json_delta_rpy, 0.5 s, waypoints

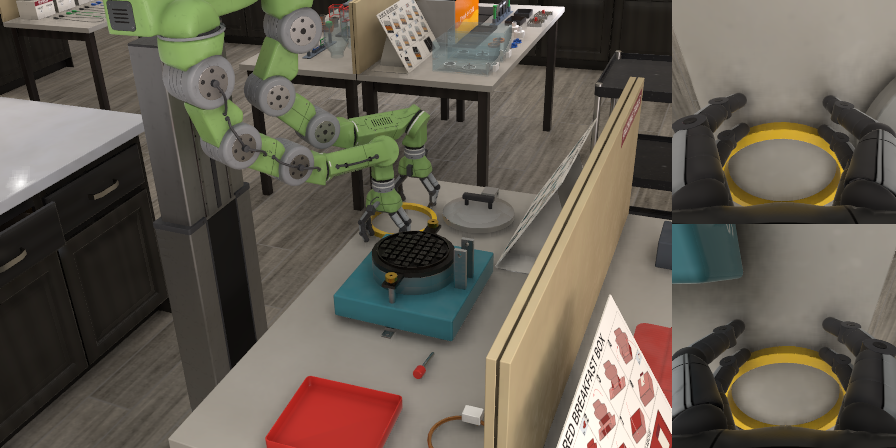R 275 258 15, 0 -1 -100, -100 0 0, 80, tips 18 -48 146, 18 48 147, -18 48 146, -18 -48 147. L 275 483 15, 0 0 -100, 100 0 0, 79, tips 18 48 147, 18 -47 147, -18 -48 146, -18 48 146. Base. Camera 1061 -1465 1092, -42 77 -48, 89 44 -7

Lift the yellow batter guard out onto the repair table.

{"right": {"position": {"x": 0.8, "y": -9.8, "z": 2.9}, "rotation": {"roll": 0.2, "pitch": 0.0, "yaw": 0.3}, "thumb": {"thumb_x": 0.0, "thumb_y": -0.3, "thumb_z": 0.1}, "index": {"index_x": 0.0, "index_y": 0.0, "index_z": -0.1}, "middle": {"middle_x": 0.0, "middle_y": -1.2, "middle_z": 0.7}, "ring": {"ring_x": 0.0, "ring_y": 0.9, "ring_z": -0.7}}, "left": {"position": {"x": -0.1, "y": 8.6, "z": 0.0}, "rotation": {"roll": -0.2, "pitch": -0.1, "yaw": 0.0}, "grip": 0.64, "thumb": {"thumb_x": 0.0, "thumb_y": -0.1, "thumb_z": -0.2}, "index": {"index_x": 0.0, "index_y": -1.1, "index_z": 0.0}, "middle": {"middle_x": 0.0, "middle_y": 0.9, "middle_z": 1.2}, "ring": {"ring_x": 0.0, "ring_y": -1.0, "ring_z": 0.9}}, "base": {"forward": -0.1, "left": 0.1, "turn_left": 0.0}}
